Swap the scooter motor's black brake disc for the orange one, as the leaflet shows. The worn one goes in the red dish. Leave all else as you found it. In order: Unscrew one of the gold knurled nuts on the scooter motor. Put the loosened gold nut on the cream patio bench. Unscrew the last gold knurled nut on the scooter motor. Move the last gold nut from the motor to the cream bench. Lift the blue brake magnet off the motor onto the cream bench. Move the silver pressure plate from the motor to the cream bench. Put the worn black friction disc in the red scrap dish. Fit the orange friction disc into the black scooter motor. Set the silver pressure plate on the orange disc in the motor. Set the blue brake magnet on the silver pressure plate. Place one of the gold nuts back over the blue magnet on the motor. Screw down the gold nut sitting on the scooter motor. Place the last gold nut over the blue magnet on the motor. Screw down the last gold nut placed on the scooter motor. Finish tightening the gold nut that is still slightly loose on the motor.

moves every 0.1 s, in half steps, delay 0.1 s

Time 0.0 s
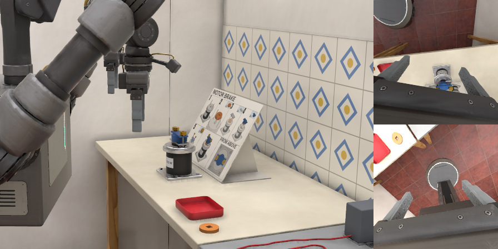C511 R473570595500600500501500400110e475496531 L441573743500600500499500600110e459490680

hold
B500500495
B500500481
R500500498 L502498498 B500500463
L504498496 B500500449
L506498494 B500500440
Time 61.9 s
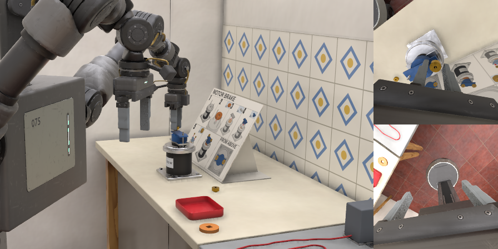C511 R473570571500600500471500404110e456496509 L494611777500600500564500577031e470520713

L500498500500614500500
L498500500500612500500
L498502500500614498500
L498500500498614498500
L500500500500612500500
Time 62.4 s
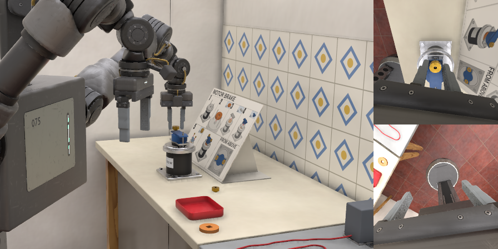C511 R473570571500600500471500404110e456496509 L493611777500600500600500491031e475526714

L500500500500612500500
L500500498500614500500
L500500500500614500500
L498500500500612500500
L498500498498614500500e500512504
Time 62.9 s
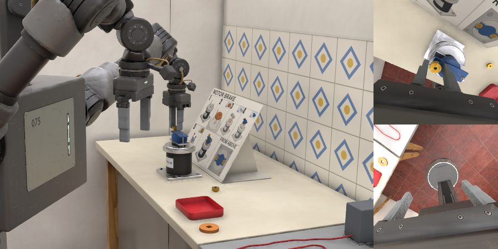C511 R473570571500600500470500404110e456496509 L493612777500600501541501409031e479533715

L500500498498614500500e496500502
L502500498500612498500e498496500
L500500500500614500500e500498500
L500500500500612500500e498502502
L500500500500612500500e498500502
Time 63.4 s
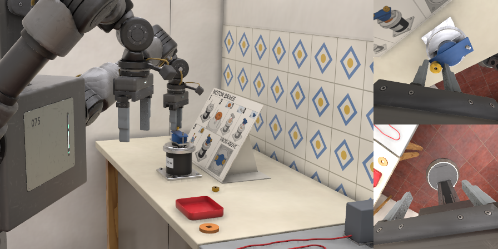C511 R473570570500600500470500404110e456496509 L494612777500600500439500421031e478533715

L498500500500612500500e500500500
L498500500500614500500e500500500
L498500498500606500480e500502500
L500500498500566500500
hold
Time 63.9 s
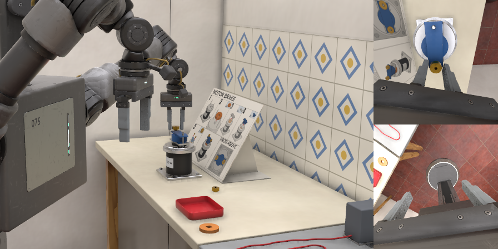C511 R473570570500600500471500404110e456496509 L493612777500600500400500501024e478534715

hold
L500500500500492500500
L500498500500454500500
L500498500500412500500
L502498500500392500500
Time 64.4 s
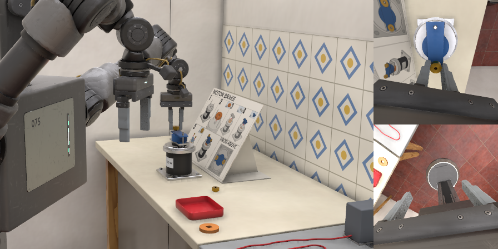C511 R473570570500600500470500404110e456496509 L493612777500600500405500469023e478532715

L502498500500388500500
L502498500500390500500
L500498500500390500500
L500498500500390500500e482470495
L502498500500390500500
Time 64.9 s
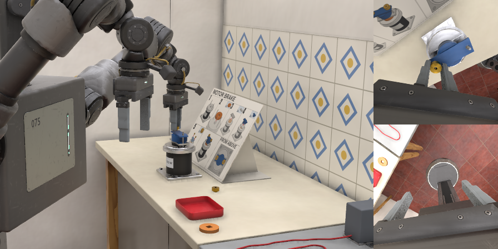C511 R473570570500600500470500404110e456496509 L493612777500600500480500402023e474525713

L502498500500392500500
L502496500500390500500
L502496500500388500500
L502496500500390500500
L502496500500390500500
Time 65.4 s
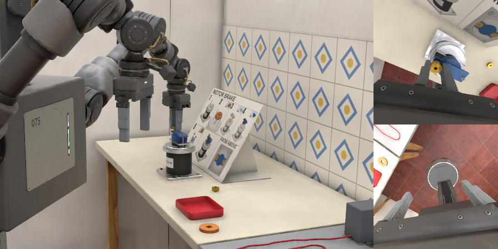C511 R473570571500600500471500404110e456496509 L493612777500600500575500433023e469520714

L502496500502390500500e494494500
L502496500502388500500e502498498
L502496500500390500500e502500498
L502496500500390500500e500498496
L502494500500390500500e500498498
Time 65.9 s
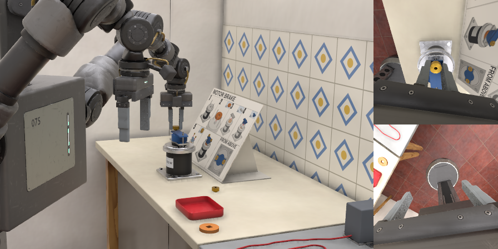C511 R473570571500600500471500404110e456496509 L493612777500600500595500530023e468520714

L502494500500390500500
L502494500500390500500e500498498
L502494500500388500500
L502494500500390500500e500498498
L502494498500390500500
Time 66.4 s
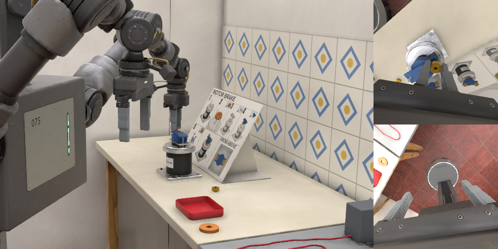C511 R473570571500600500470500404110e456496509 L493611777500600500522500598023e468519714

L500498500500396500500e500500498
L500500498500436500500
hold
L500498498500496500500
hold
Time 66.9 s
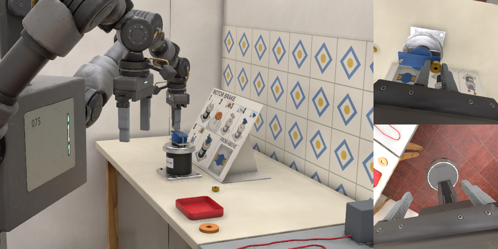C511 R473570571500600500470500404110e456496509 L493611777500600500472500596023e468519714

hold
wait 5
L502472498
L501448492500504500500
L499444464500518500500
L497454434500534500500
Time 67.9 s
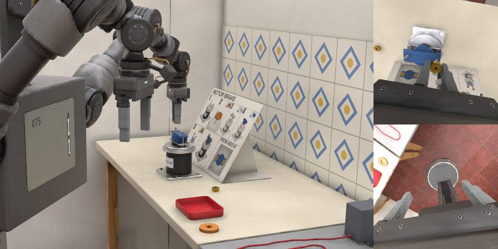C511 R473570571500600500470500404110e456496509 L493603774500600500478500598023e467513710

L499476408500548500500e535442429
L502500392498558500500
L502528390498562502500
L502552396498566502500
L501572408498570500500
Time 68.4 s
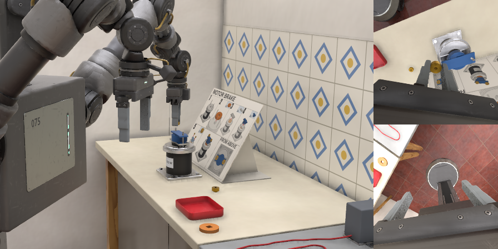C511 R473570570500600500470500404110e456496509 L494606747500600501531500595023e480502690

L500584420498570500500
L499592428500568500500
L499596434500566500500
L500600438500566500500e550556498
L500600446500560500500
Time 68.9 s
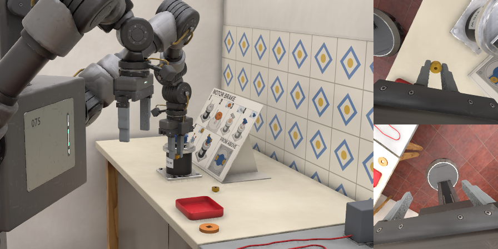C511 R473570570500600500470500404110e456496509 L494631727500600500582500557023e497514684

L499592458500550500500
L498580472500538500500
L499556486500520498500
L500534494
L500512498
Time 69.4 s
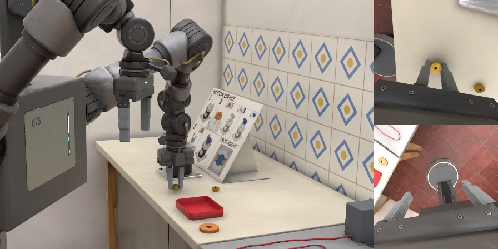C511 R473570571500600500471500404110e456496509 L494650720500600500595500532023e504528687

L500502500500500500500
hold
hold
L500498500500500500515
hold
hold
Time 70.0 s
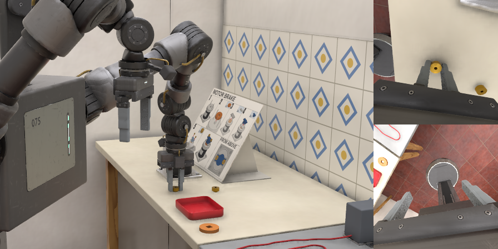C511 R473570571500600500470500404110e456496509 L494651721500600500595500531032e504528687

hold
hold
hold
L500478500500502500500
L500450502500508500540
L501420508500526500540
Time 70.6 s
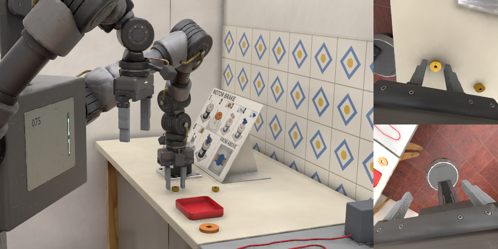C511 R473570571500600500471500404110e456496509 L494646721500600500596500529038e503524685

L499400518500546500540e476432468
L500386528500560500540e468430470
L501386536498568500540e468438472
L503388548498574502534e469450484
L504394560500576502500
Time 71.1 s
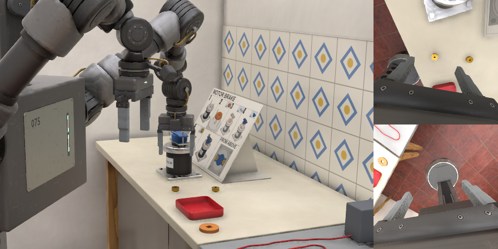C511 R473570570500600500470500404110e456496509 L494616729500600500596500473105e495508678

L504412578500576500500
L505432596500576500500
L506456614500576500500
L507484620500570500500
L506512610500562500500
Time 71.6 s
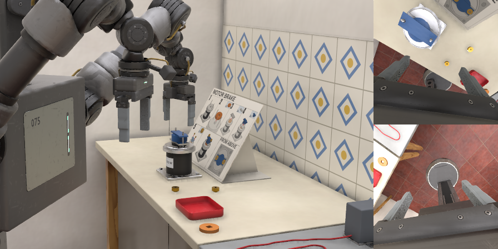C511 R473570570500600500471500404110e456496509 L496600755500600500557500418110e486510693

L504536588500548500500
L502556554500528500500
L502566522500512498500
L502558506
L500540500
